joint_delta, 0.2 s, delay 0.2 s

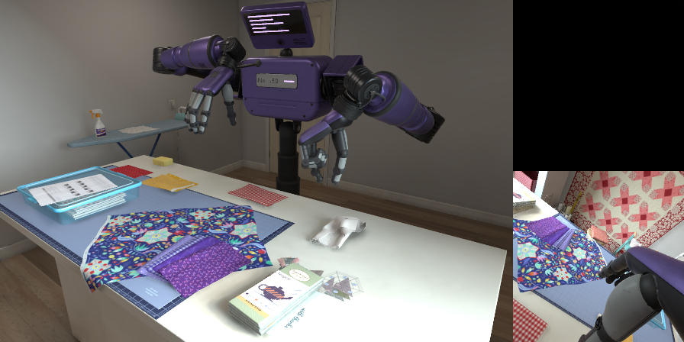R joints 107 12 -84 107 69 -97 93, 661 62 307, 0 0 -100, 100 0 0, 168, tips 26 -18 216, 37 182 218, 7 183 219, -22 184 213, -49 181 180. L joints 61 61 -36 88 102 -102 -63, 680 589 186, 0 13 -99, -3 99 13, 17, tips 26 -51 217, 32 -111 219, 7 -77 130, -17 -70 116, -37 -68 105. Torso joints 507. Camera 1711 1101 591, -74 -59 -32, -62 79 -2

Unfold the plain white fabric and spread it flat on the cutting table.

R500501500500500500500500 L425565541540518612572503t500502500i501497500m498501500r500500499l501500500
